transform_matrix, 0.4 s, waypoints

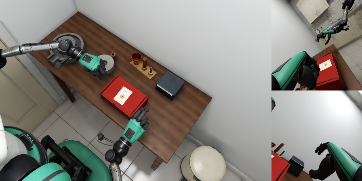R 488 -249 991, 87 0 -50, 50 3 87, 60, tips 15 9 124, 23 84 125, 6 84 125, -10 40 66, -22 39 59. L 513 36 993, 7 -41 -91, -16 89 -42, 0, tips 21 -44 80, 17 -48 125, 6 -43 74, -10 -40 66, -23 -38 59. Base. Camera 227 -416 1882, 34 27 -90, 62 -78 0
right matrix: -0.017 0.497 0.868 0.488 1.000 0.027 0.005 -0.249 -0.021 0.867 -0.497 0.991; gripper: 0.060; thumb: 0.015 0.009 0.124; index: 0.023 0.084 0.125; middle: 0.006 0.084 0.125; ring: -0.010 0.040 0.066; little: -0.022 0.039 0.059
left matrix: -0.985 -0.159 0.067 0.513 -0.172 0.894 -0.414 0.036 0.006 -0.419 -0.908 0.993; gripper: 0.000; thumb: 0.021 -0.044 0.080; index: 0.017 -0.048 0.125; middle: 0.006 -0.043 0.074; ring: -0.010 -0.040 0.066; little: -0.023 -0.038 0.059
base: 0.000 0.000 0.000

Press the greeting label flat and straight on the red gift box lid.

right matrix: -0.018 0.498 0.867 0.489 1.000 0.026 0.005 -0.250 -0.020 0.867 -0.498 0.991; gripper: 0.059; thumb: 0.015 0.010 0.124; ring: -0.010 0.040 0.065
left matrix: -0.983 -0.167 0.071 0.566 -0.181 0.892 -0.413 -0.059 0.006 -0.419 -0.908 0.948; thumb: 0.021 -0.045 0.080; index: 0.017 -0.047 0.125
